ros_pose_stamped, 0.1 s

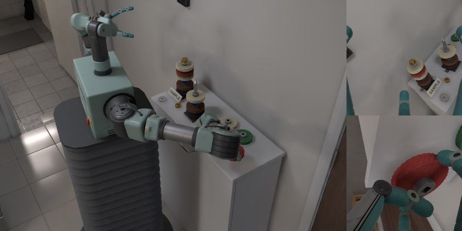R 461 -233 57, 43 1 -90, 90 1 43, 79, tips 0 28 101, 50 28 146, -49 29 146. L 239 380 422, 88 -47 -7, -47 -88 1, 142, tips 0 82 147, 71 -41 147, -71 -41 147. Base. Camera -183 -1300 1307, 27 72 -64, 93 -37 -2
right_pose: {position: {x: 0.4610, y: -0.2331, z: 0.0575}, orientation: {x: 0.687, y: 0.693, z: 0.158, w: 0.155}}
right_gripper: {position: 0.0786}
right_thumb: {thumb_x: 0.0000, thumb_y: 0.0283, thumb_z: 0.1007}
right_index: {index_x: 0.0499, index_y: 0.0284, index_z: 0.1462}
right_middle: {middle_x: -0.0485, middle_y: 0.0285, middle_z: 0.1463}
left_pose: {position: {x: 0.2393, y: 0.3803, z: 0.4218}, orientation: {x: 0.711, y: -0.174, z: 0.661, w: 0.166}}
left_gripper: {position: 0.1421}
left_thumb: {thumb_x: 0.0000, thumb_y: 0.0820, thumb_z: 0.1466}
left_index: {index_x: 0.0711, index_y: -0.0410, index_z: 0.1465}
left_middle: {middle_x: -0.0711, middle_y: -0.0410, middle_z: 0.1465}
base: {forward: 0.0000, left: 0.0000, turn_left: 0.000}

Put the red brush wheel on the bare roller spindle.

right_pose: {position: {x: 0.4590, y: -0.1960, z: 0.1163}, orientation: {x: 0.666, y: 0.714, z: 0.158, w: 0.148}}
right_gripper: {position: 0.0636}
right_thumb: {thumb_x: 0.0000, thumb_y: 0.0282, thumb_z: 0.1007}
right_index: {index_x: 0.0275, index_y: 0.0262, index_z: 0.1442}
right_middle: {middle_x: -0.0264, middle_y: 0.0268, middle_z: 0.1442}
left_pose: {position: {x: 0.2392, y: 0.3807, z: 0.4217}, orientation: {x: 0.710, y: -0.174, z: 0.661, w: 0.166}}
